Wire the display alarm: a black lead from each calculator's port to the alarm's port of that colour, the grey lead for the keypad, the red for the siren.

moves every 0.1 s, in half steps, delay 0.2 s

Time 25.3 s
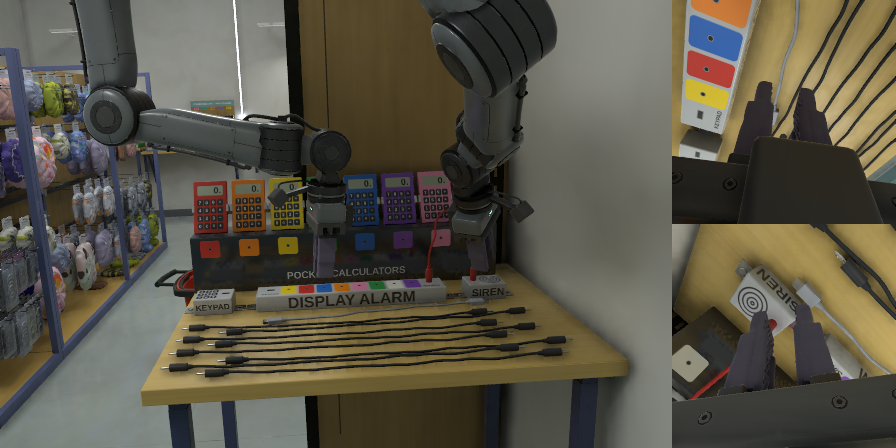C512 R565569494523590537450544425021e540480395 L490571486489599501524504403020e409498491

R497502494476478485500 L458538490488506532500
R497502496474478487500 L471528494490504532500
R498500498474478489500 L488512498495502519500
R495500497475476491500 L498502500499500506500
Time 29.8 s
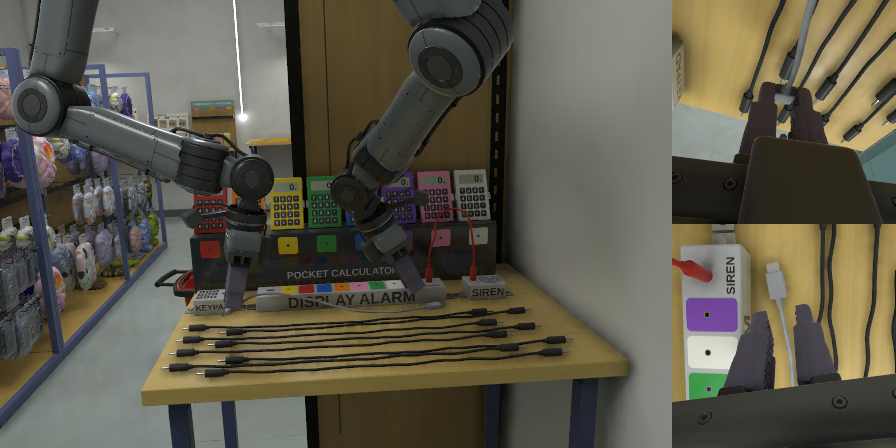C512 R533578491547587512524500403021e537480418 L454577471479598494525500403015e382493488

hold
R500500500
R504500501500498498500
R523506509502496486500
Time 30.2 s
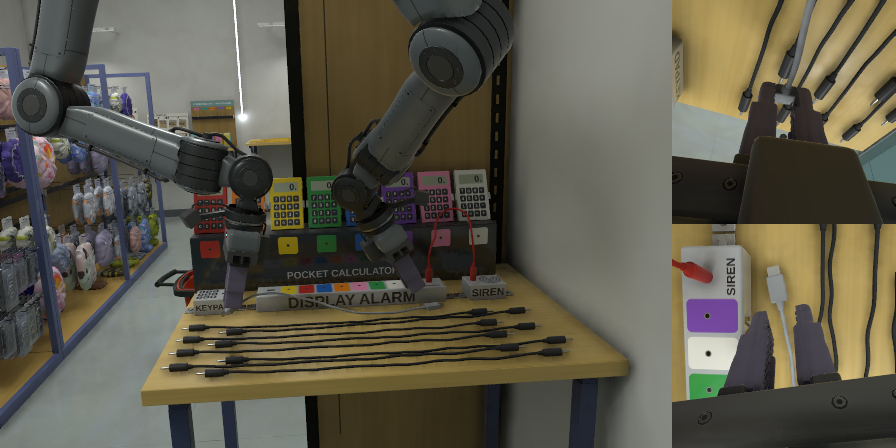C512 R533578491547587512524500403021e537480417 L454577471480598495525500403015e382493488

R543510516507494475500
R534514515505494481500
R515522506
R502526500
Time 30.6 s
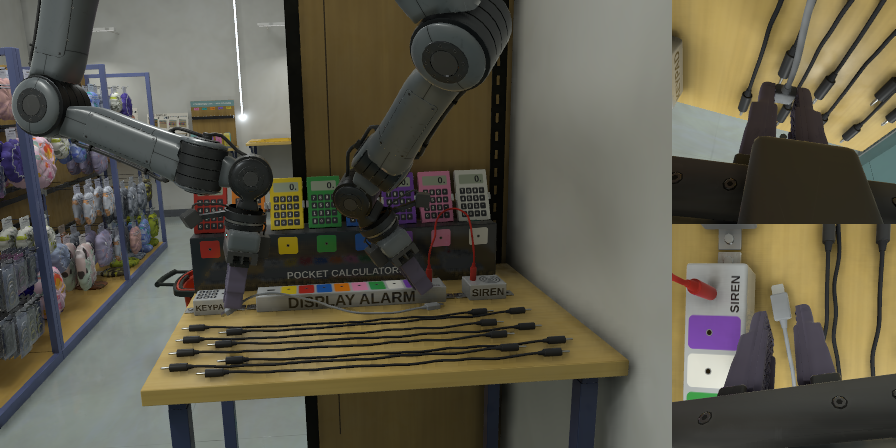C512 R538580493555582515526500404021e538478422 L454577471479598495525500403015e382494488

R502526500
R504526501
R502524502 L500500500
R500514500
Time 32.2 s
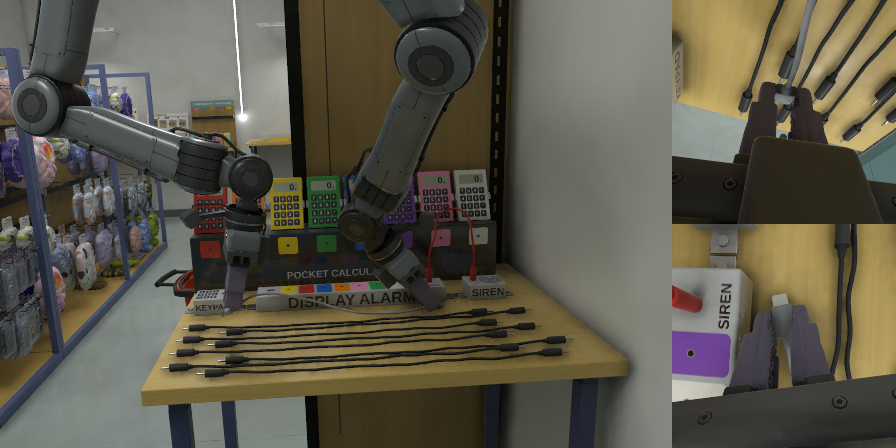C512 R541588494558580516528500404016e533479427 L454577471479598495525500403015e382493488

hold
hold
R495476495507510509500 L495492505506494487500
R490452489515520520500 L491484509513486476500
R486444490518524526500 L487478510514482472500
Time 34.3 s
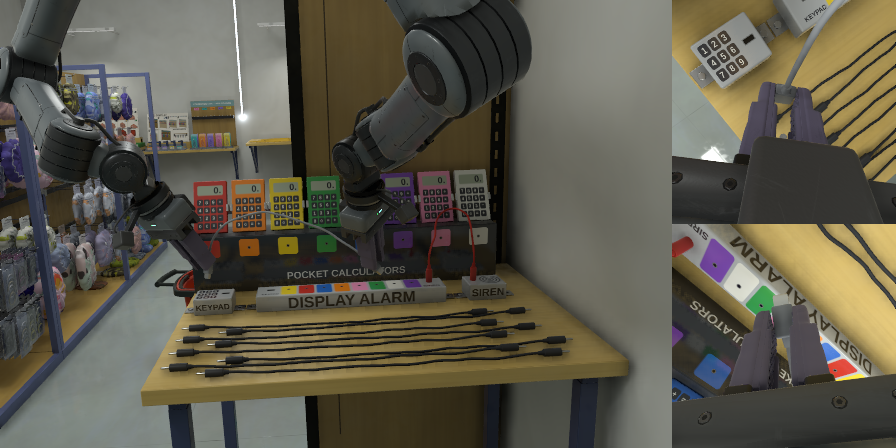C512 R514566490510592539445538425016e532485387 L441563484544584533574486435015e359480509

R456488500518524526500 L494498515503470508500e496508430
R455488498517522524500 L493506519504470501500e499506434
R458488502517522524500 L500514526508468497500e506506439
R456488504517524524500 L508522531514470498500e520514428
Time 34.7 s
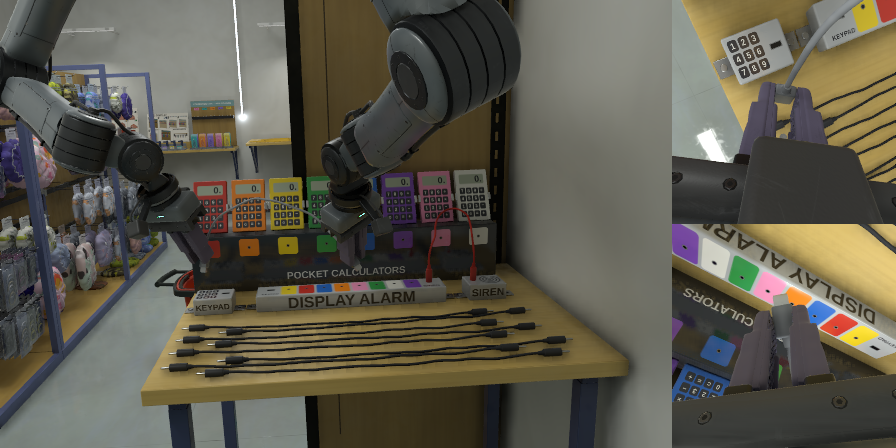C512 R505564490501587550426534442016e527486380 L439561488530587538588490453015e358481499

R458488502517524524500 L514526526518472499500e537520420
R458488500517522524500 L515528522522472501500e549522416
R456488502520524525500 L515528520524474501500e561520417
R456488502518524526500 L519526518523472503500e571516419
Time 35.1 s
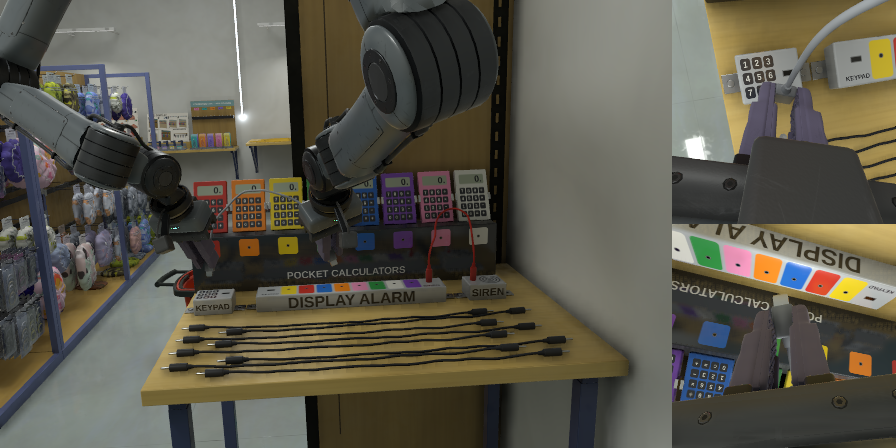C512 R494561490495578563410524463016e520488374 L440566495519582553597492477015e363484484

R456488502517524524500 L518524516521472505500e584514424
R458486504517524524500 L518524512519474505500e588510433
R458488504515520522500 L511522509517480506500e584508448
R474492502510512513500 L506514503511488505500e550502471
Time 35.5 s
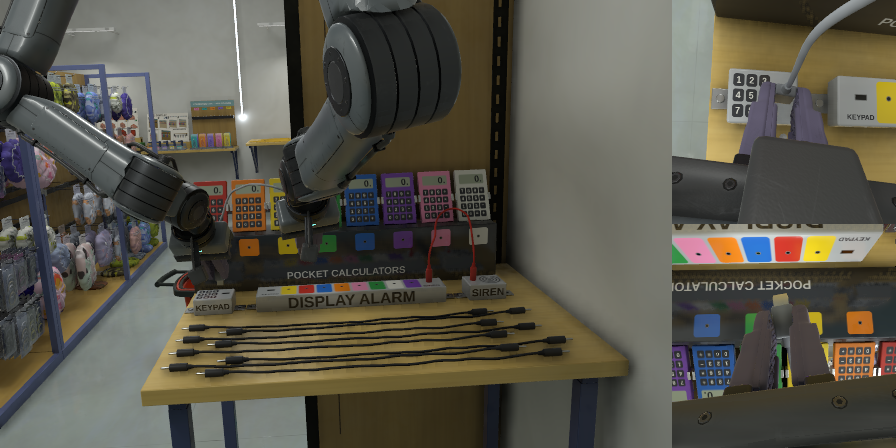C512 R485558491493569573403511480016e511489369 L443571499506573568600496495015e379488466

hold
hold
hold
hold
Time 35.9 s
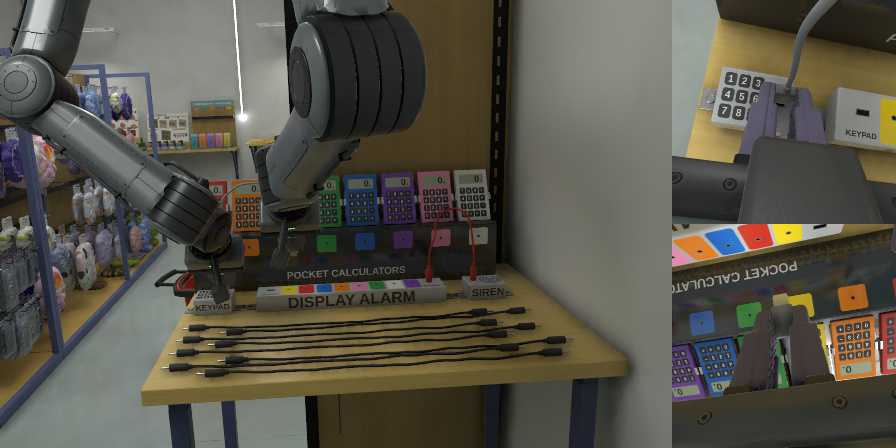C512 R479556491494561579400500493016e505490367 L445575500495566575600500507015e390489459

hold
L498504500
L498510498e503496490
L500512498e506494485
L499514496498500500500e505496489
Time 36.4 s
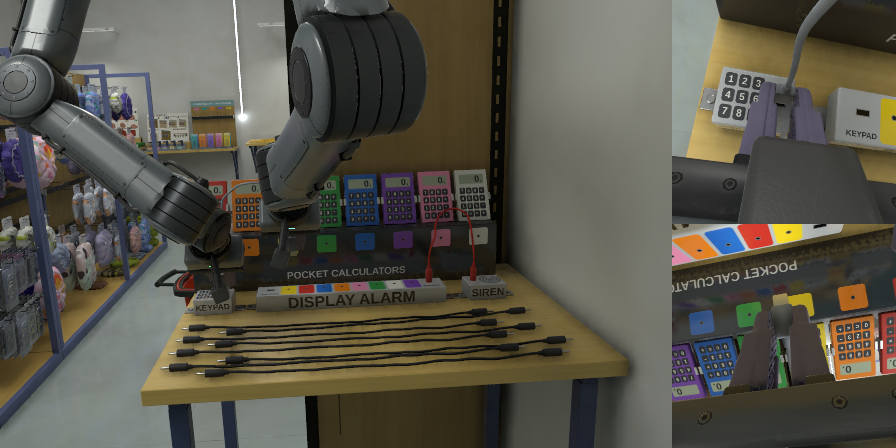C512 R479556491494561579400500493016e506490367 L445576500495566575600500507015e390489459

L499518496494502501500e503498495
L499522494492502501500
L499520494
hold
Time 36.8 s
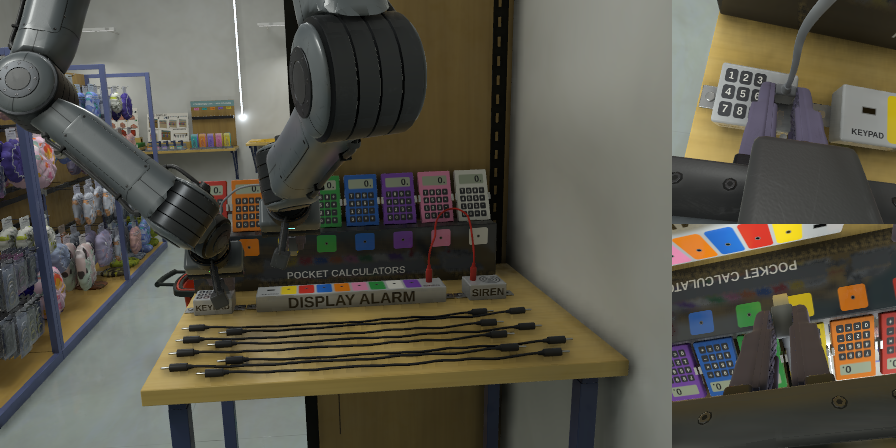C512 R479556492494561579400500493016e506490367 L445578500495566575600500507015e392488456

L502508498498500500500
L502502500500500500500
L502500500
hold
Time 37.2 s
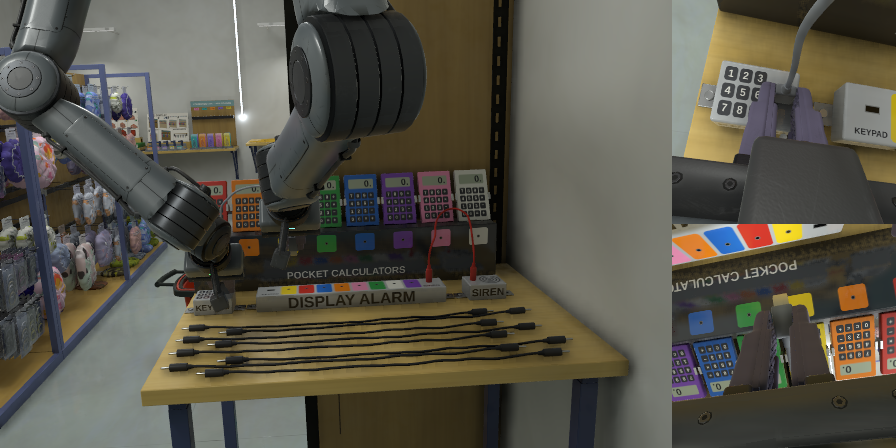C512 R479556492494561579400500493016e505490367 L445579500495566575600500507015e392488456

hold
L502500500500500500510
L502500500500500500505
hold
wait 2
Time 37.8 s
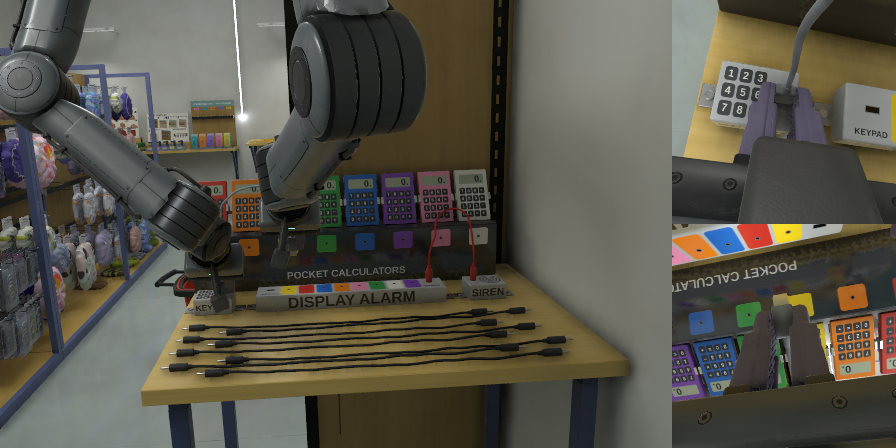C512 R479556491494561579400500493016e506490367 L445579500495566575600500507015e392488456

hold
L498486486496504503500
L498464458491512507500
L490452441486518514500
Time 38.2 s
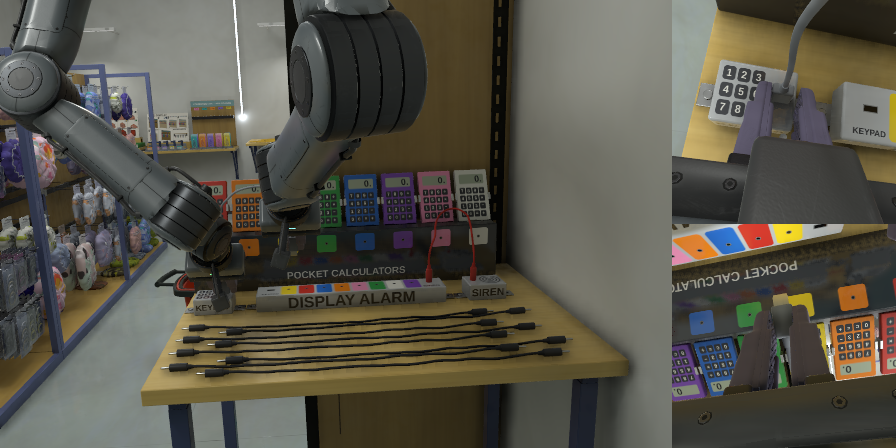C512 R479556491494561579400500493016e506490367 L445579500495566575600500507020e392488456

L480454442482522517500e445464465
R478502503 L469460452480522517500e438456462
R440506504 L456466458480522517500e438450462
R428520516 L448470463480524517500e440444464
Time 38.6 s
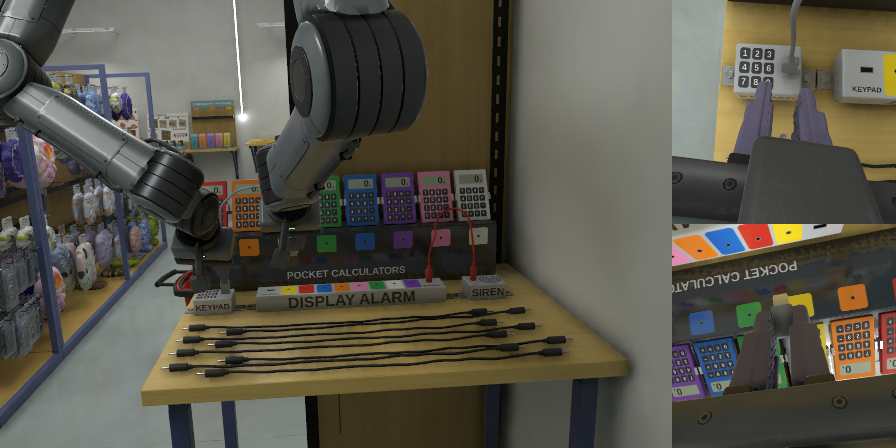C512 R479556491494561579400500493016e506490367 L443570489498573568599509494020e383483451

R449542539 L446472463482524519500e442448476
R477558552 L453472464482524517500
R492566544 L453472466480524517500
R495560525 L460480473484518514500
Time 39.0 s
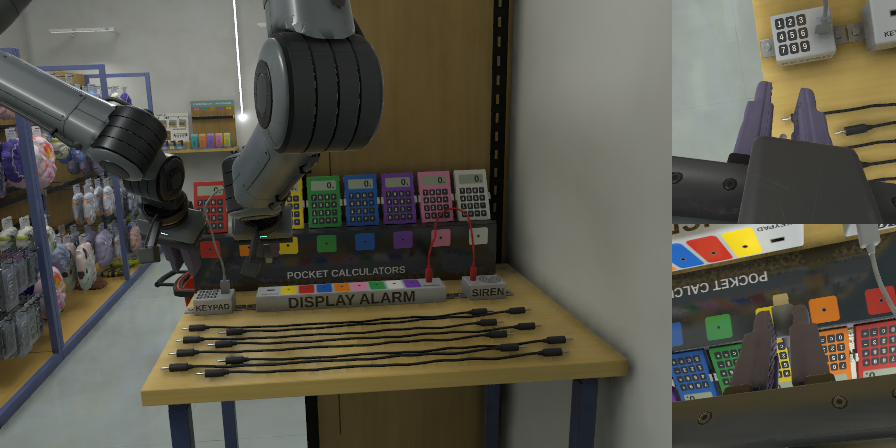C512 R466561496494561579400500493016e497494373 L432562480498582557594520474020e369471444

R499542510 L482492486
R504524501 L499498496
L502500498500500500500
hold
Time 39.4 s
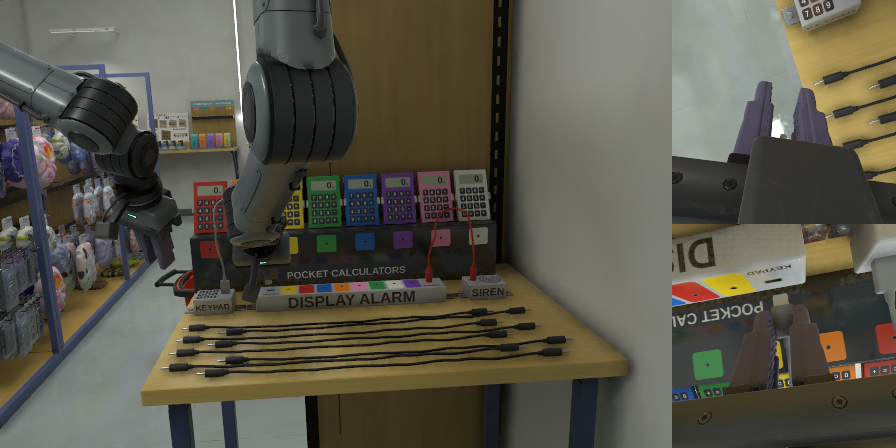C512 R465574503494560579400500493016e492497384 L424558475497588548588525459020e361465444

R498500500
hold
R500502500
R502506502
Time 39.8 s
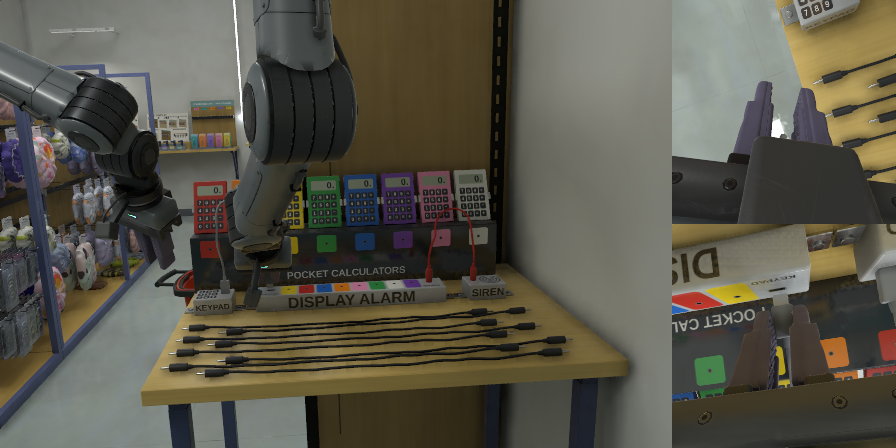C512 R465575502494561579400500493016e492497384 L425558474497588548588525459020e361465444

R502508502
R500510500
R500512498498500500500
R501516496
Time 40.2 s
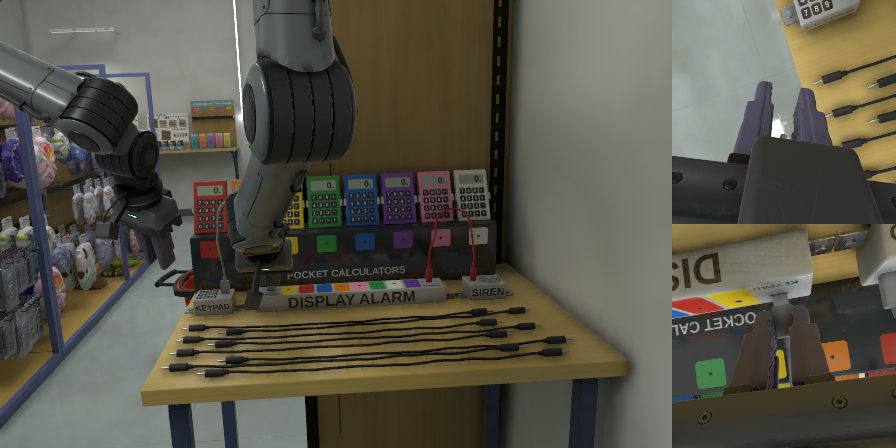C512 R466576503494560579400500493016e492497385 L425558474497588548588525459020e361465444

R499520494494500501500
R501524490492500499500
R501526490
R499520490494500499500
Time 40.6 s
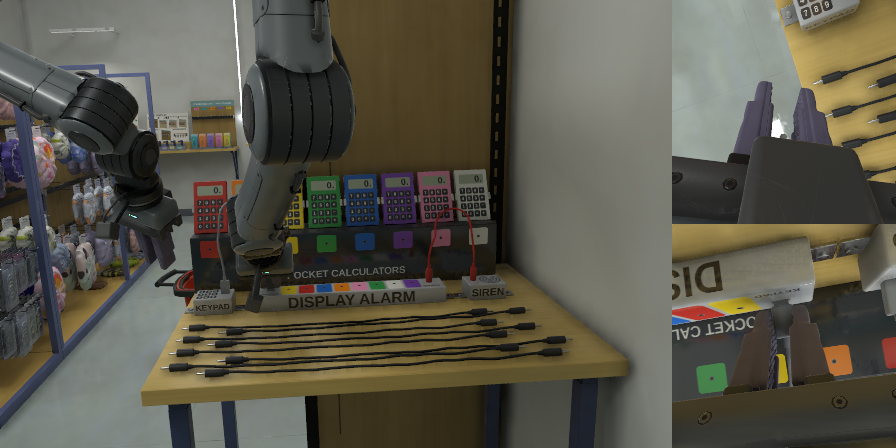C512 R466578503494561579400500493016e492497386 L425558475497588548588525459020e361465444

R499514492494500499500
R500504498498500500500
R498500500502500500500
R498498500
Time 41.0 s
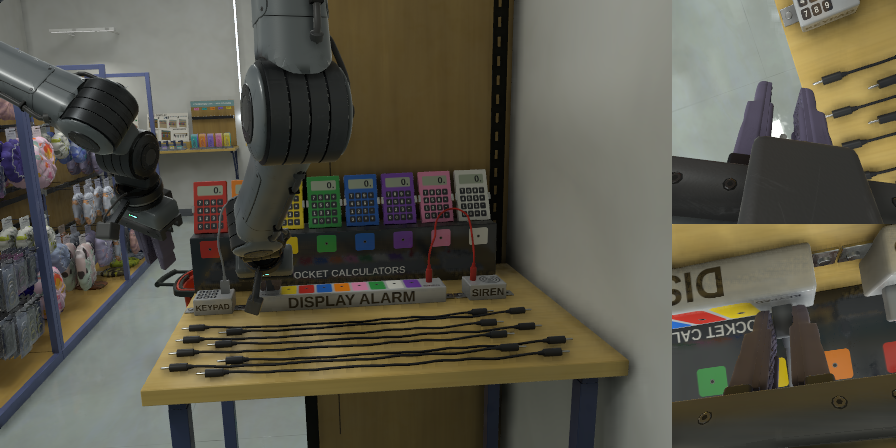C512 R466579503495561579400500493016e491497386 L425558475497588548588525459020e361465444

hold
hold
R498498500500500502510
R498498500500500502505e508498503
hold
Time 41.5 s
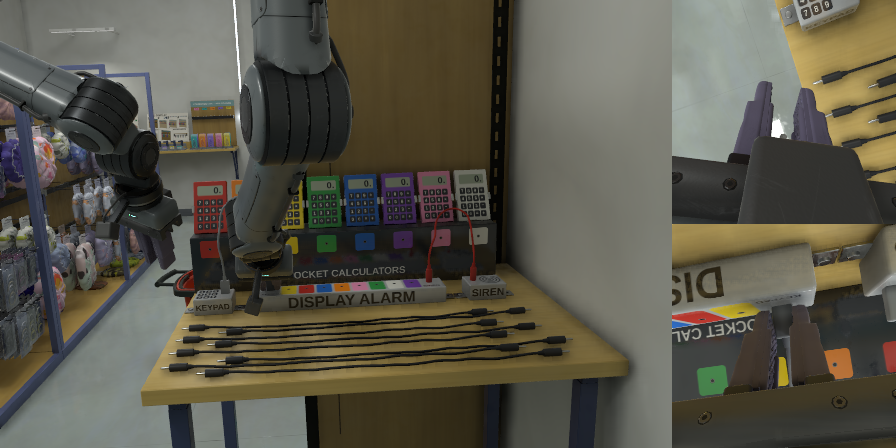C512 R466579503495560580400500493016e491497386 L425558474497588548588525459020e361465444

hold
hold
R502502498
hold
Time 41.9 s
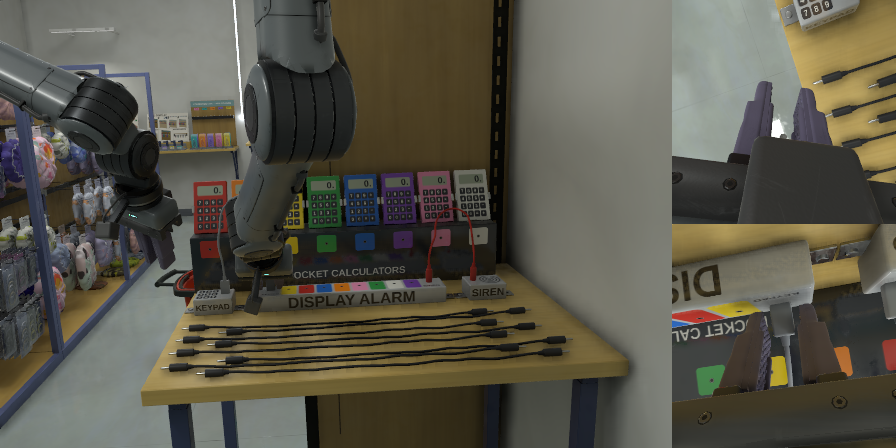C512 R465578503494560580400500493026e492497387 L425558474497588548588525459020e361465444

hold
hold
hold
R501496496500498498500 L502500500498502498495
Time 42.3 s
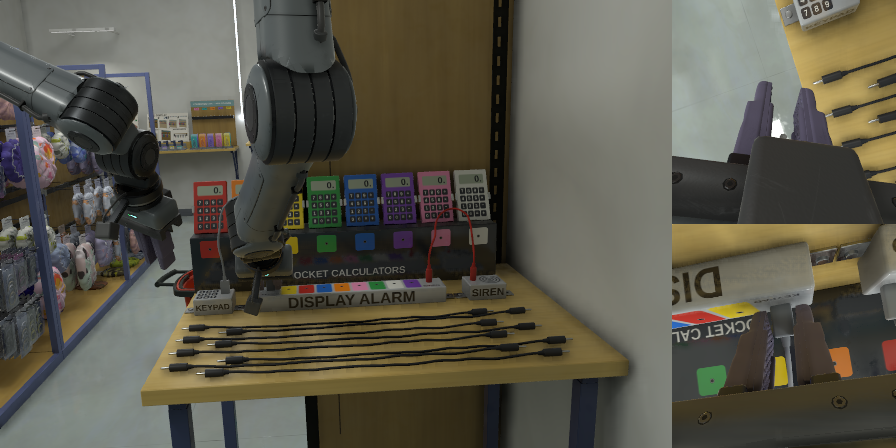C512 R466578503494560580400500493021e492497387 L425558474497588548588525459020e361465444

R506478471493492491500 L512504500489508495500
R511460446486486484495 L520506499479516491500
R524460444483482480500 L524506499472520490500
R539470460483480478500 L522506499471522492500
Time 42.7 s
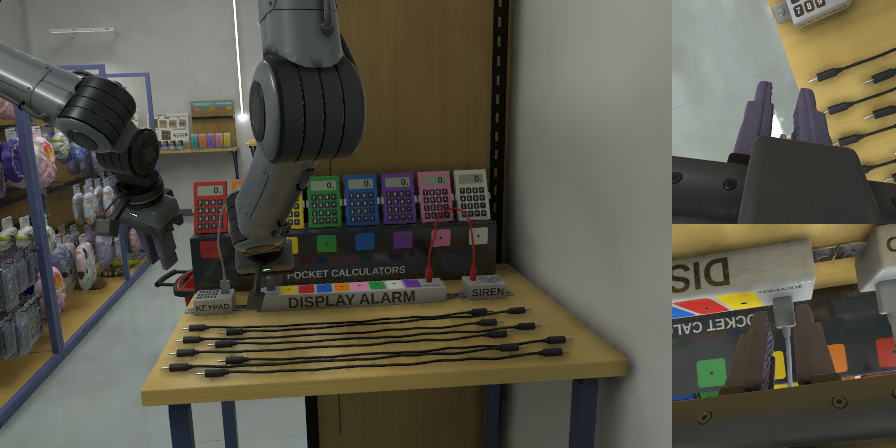C512 R466576500494562578400502491021e494496384 L426558475500590544587522456020e360465446

R551480477481478478500 L522508501473522496500
R556488484481478478500 L520510499473524498500
R561492487481478476500 L520512499474526500500
R561492491481478476500 L519514503476526503500
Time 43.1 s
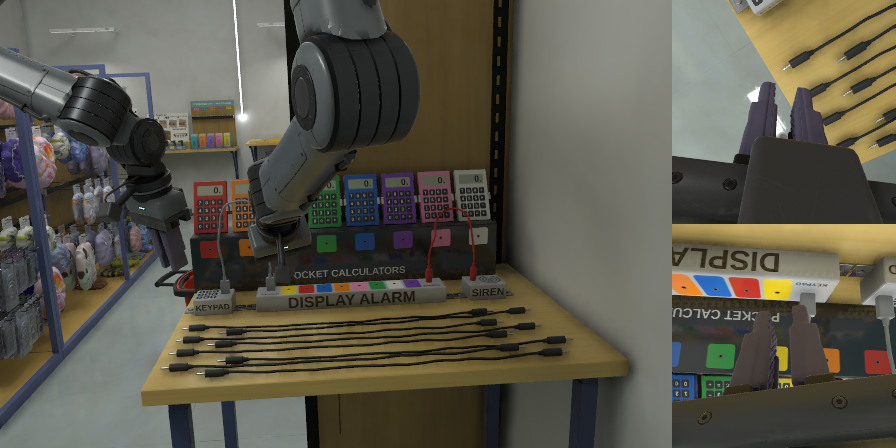C512 R475569490494575566406517472016e505493375 L431560474511597521578505438015e353466456

R563492491481480478500 L519516503479526507500
R563492489481480478500 L518518501479528509500
R559494490479478479500 L516518502479528511500
R559492492479478477500 L514520502482528515500
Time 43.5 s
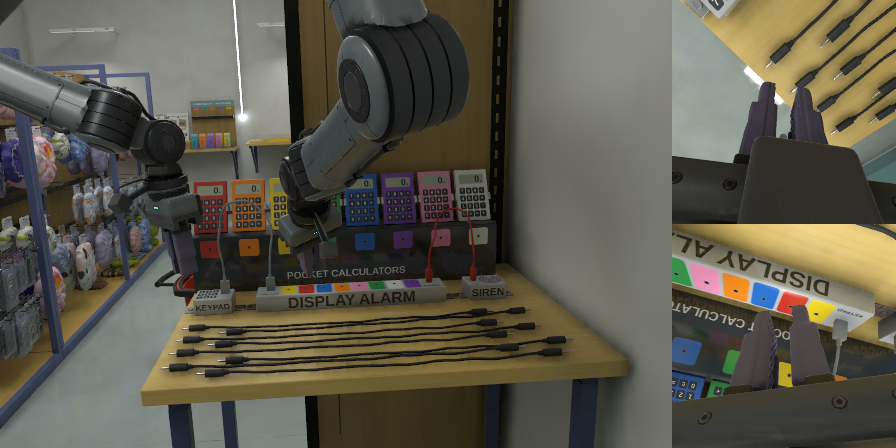C512 R487567488498583556414527456016e516490376 L435563474511599504566496425015e351470465

R561492491481478476500 L516522502486528516500
R559492490481480478500 L516524502488528518500
R557494492481480478500 L516526502491528519500
R557496492481478476500 L516528502493528521500
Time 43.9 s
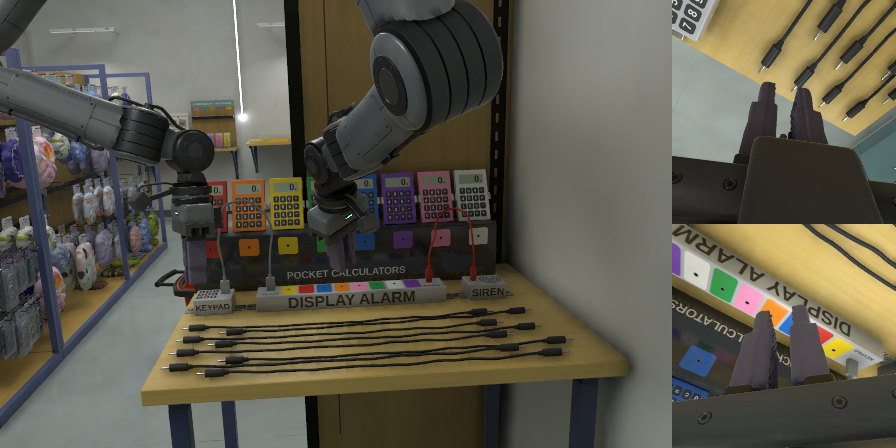C512 R501565485505590542429533438016e523488380 L438568475499599490549491413015e358477468

R558500494481478476500 L514530502497528523500
R556504494479480479500 L513530504499528522500
R554506496479480479500 L511528505501528522500
R554510496481480476500 L510526503501526524500
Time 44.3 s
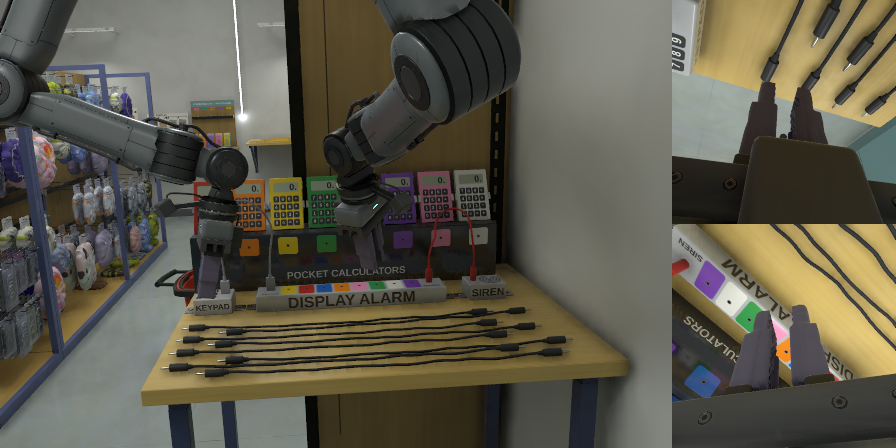C512 R516565483517594529448533421016e529486385 L442575475478597488527494404015e370487479

R554514496481478476500 L510522503502522528500
R552516497481478478500 L510516503504518526500
R550520499481480478500 L506508501502510516500
R546524500481480478500
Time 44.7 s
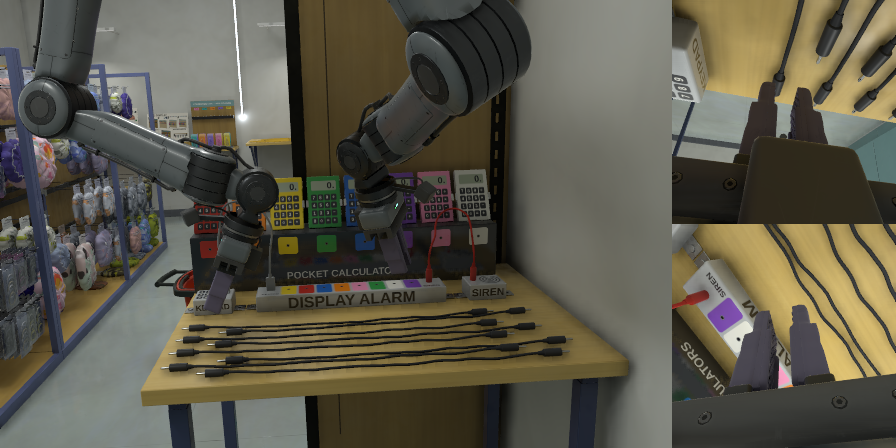C512 R528567483530594518468527409016e533485392 L445580476458590495509499400015e384494488

R547526502481478476500
R549528501481478476500 L500500500
R549528501481480478500
R547528502481480478500
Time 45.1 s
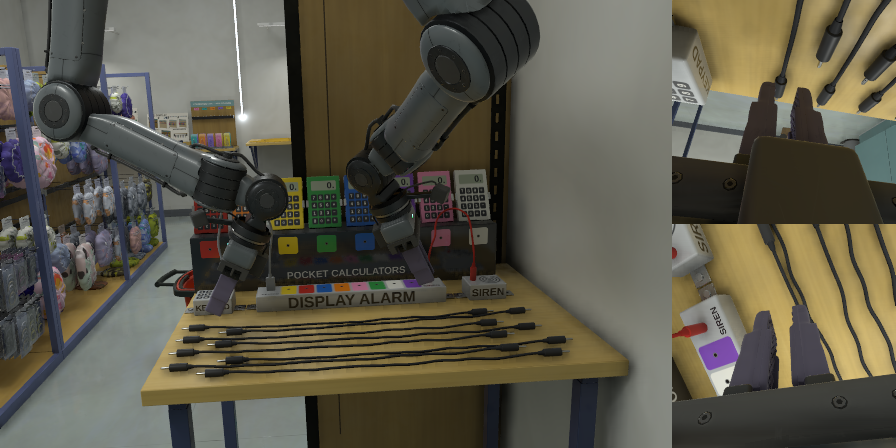C512 R539573483543589510487517402016e538481401 L445581476453588497507500400015e389496489

R547528502481478476500
R545526502483480478500
R526514500490488487500
R508504499
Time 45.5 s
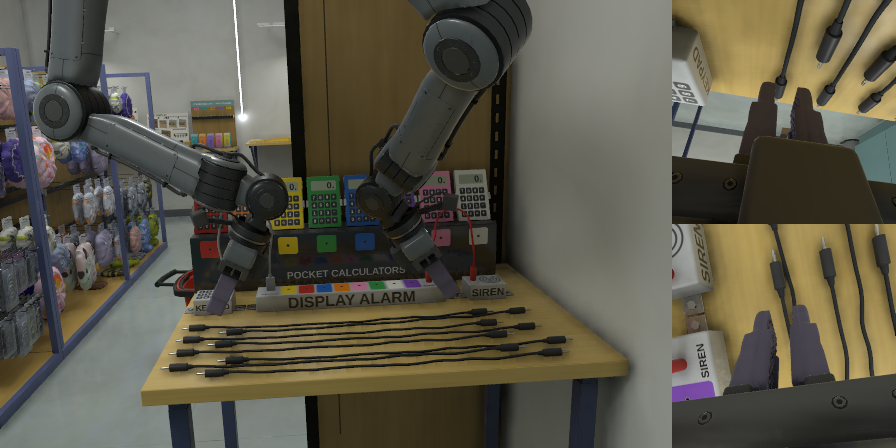C512 R549579483557582506505503400016e541478413 L445581476453588497507500400015e389496489

R500500498498500500500
hold
hold
R519512505488500490500 L480514501500500502500
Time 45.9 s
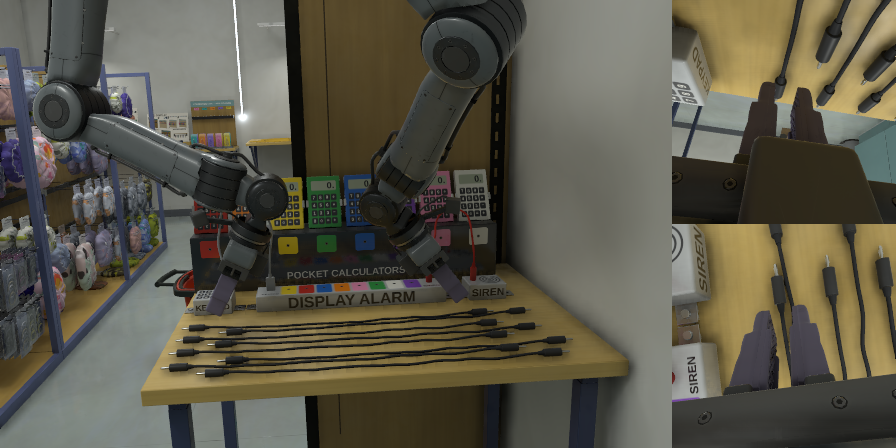C512 R552580483560580505509500400016e540478416 L445581476453588497507500400015e389496489

R538522511477500479500 L462526499501502506500
R534522515479498479500 L460526504501502508500
R530520510486498484497 L478522501499500510500
R521516507501500492500 L490518497498498514500
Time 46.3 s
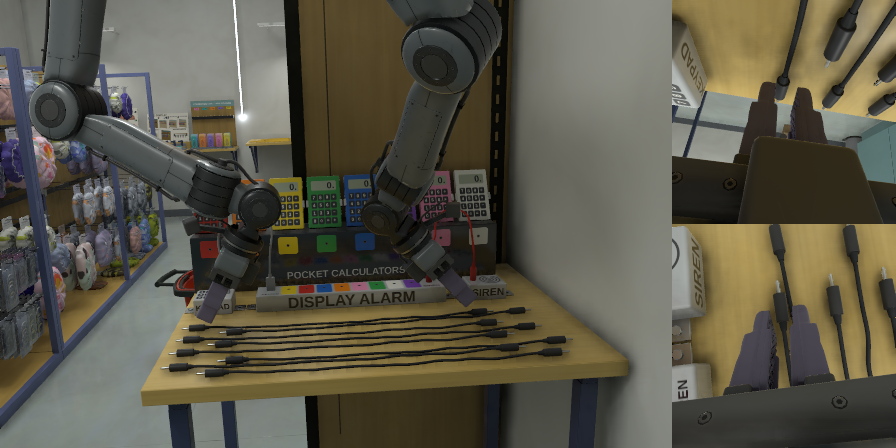C512 R556583484566575498508490401016e535479423 L441584476451587497506500400015e388495489

R508512511516500500500 L496514499498500516500
R502510514523500503500 L498510500497500510500
R500510512522500501500
R499508506514500502500
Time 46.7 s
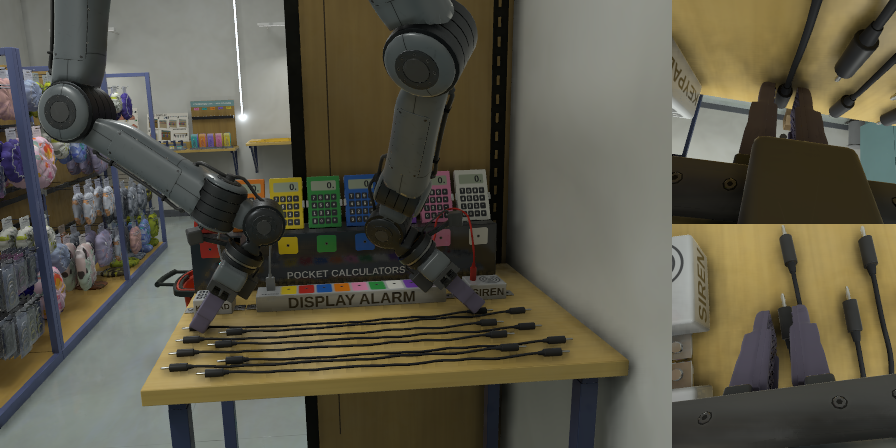C512 R560587486571570498508489401016e530480430 L437588476443582497506500400015e392496487

hold
hold
R500500500500500500487 L500502500500500500484
hold
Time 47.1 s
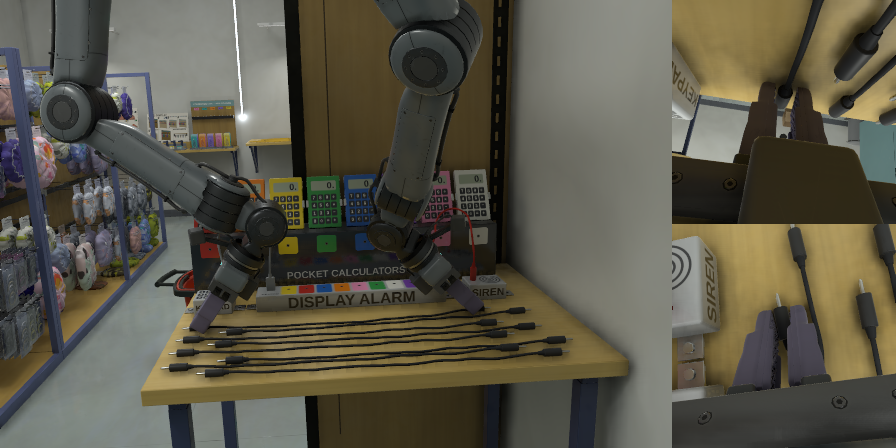C512 R560588488570571506508500400013e532479428 L437588476441581496506499400015e393496486

hold
hold
hold
hold
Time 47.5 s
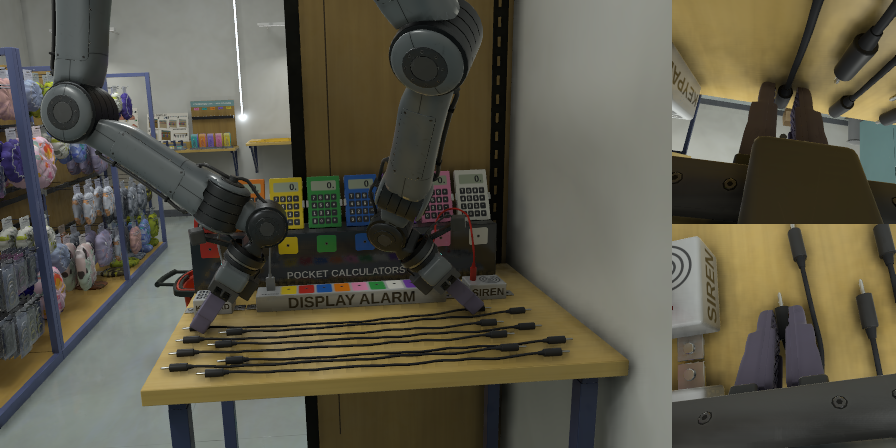C512 R560588488570571506508500400011e532479428 L437588476441581496506500400014e393496486

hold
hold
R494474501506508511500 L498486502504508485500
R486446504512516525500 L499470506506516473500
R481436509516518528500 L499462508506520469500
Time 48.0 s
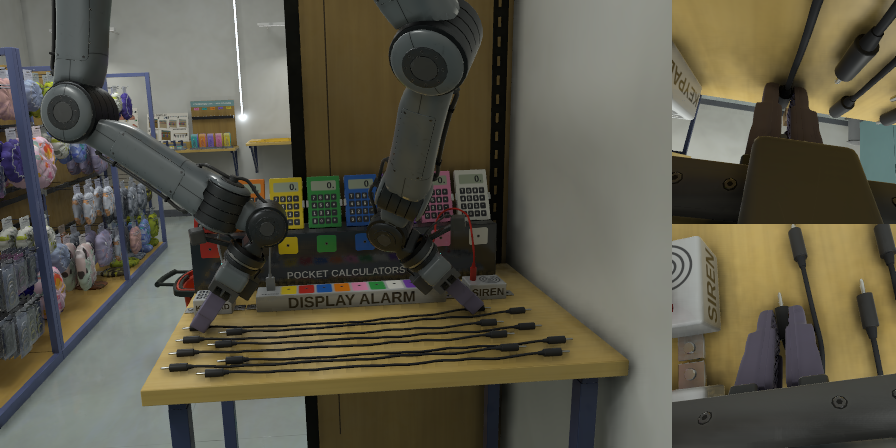C512 R560587488569572505507501400011e532479428 L437588476442582497506500400010e393496486

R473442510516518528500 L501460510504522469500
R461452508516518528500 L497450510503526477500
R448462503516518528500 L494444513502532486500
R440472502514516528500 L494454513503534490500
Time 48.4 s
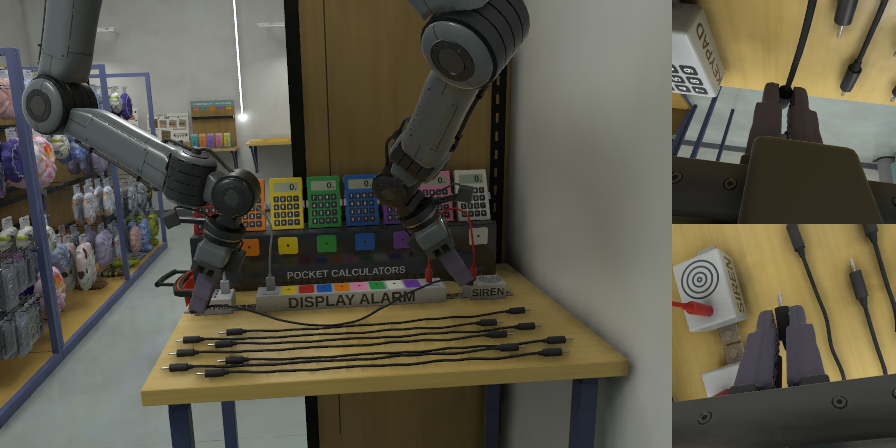C512 R555574490553584506492512401012e540478415 L437579478463593508490504401010e380493498

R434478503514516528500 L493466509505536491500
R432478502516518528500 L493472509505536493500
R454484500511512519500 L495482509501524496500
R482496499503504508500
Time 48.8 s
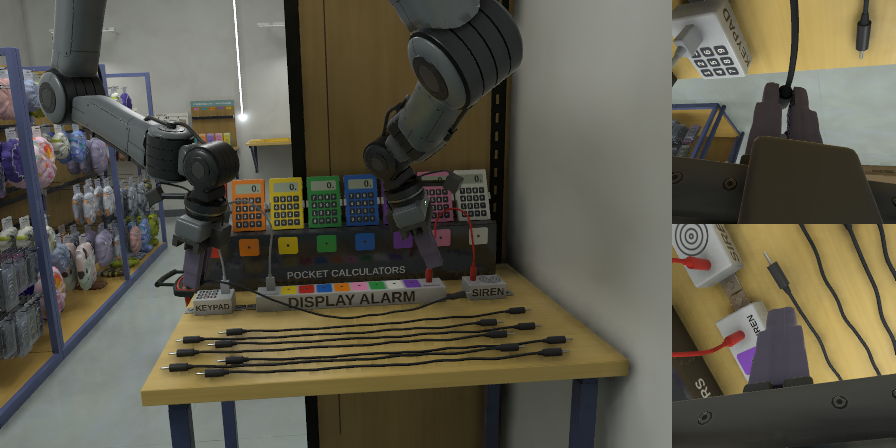C512 R540568491535593511476520405000e535483405 L436569480475595520464510407010e378489515

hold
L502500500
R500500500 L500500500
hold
